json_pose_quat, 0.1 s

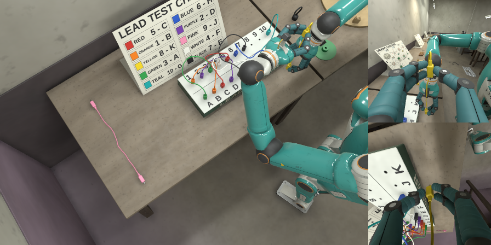R 434 -66 100, 12 30 -95, -91 40 1, 13, tips 0 -17 146, 12 12 147, -12 15 147. L 441 -14 373, -17 -98 -14, -99 17 0, 9, tips 0 15 145, 12 -11 147, -12 -11 147. Base. Camera 326 696 1351, 21 -24 -95, -77 -64 0
{"right": {"position": [0.434, -0.066, 0.100], "rotation": [0.132, -0.538, 0.827, 0.093], "gripper": 0.013, "thumb": [0.000, -0.017, 0.146], "index": [0.012, 0.012, 0.147], "middle": [-0.012, 0.015, 0.147]}, "left": {"position": [0.441, -0.014, 0.373], "rotation": [0.501, 0.487, -0.577, 0.423], "gripper": 0.009, "thumb": [0.000, 0.015, 0.145], "index": [0.012, -0.011, 0.147], "middle": [-0.012, -0.011, 0.147]}, "base": [0.000, 0.000, 0.000]}

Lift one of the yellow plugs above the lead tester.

{"right": {"thumb": [0.000, -0.017, 0.145], "index": [0.012, 0.007, 0.147], "middle": [-0.012, 0.016, 0.147]}, "left": {"gripper": 0.000, "thumb": [0.000, 0.005, 0.141], "index": [0.012, -0.001, 0.143], "middle": [-0.012, -0.004, 0.144]}}
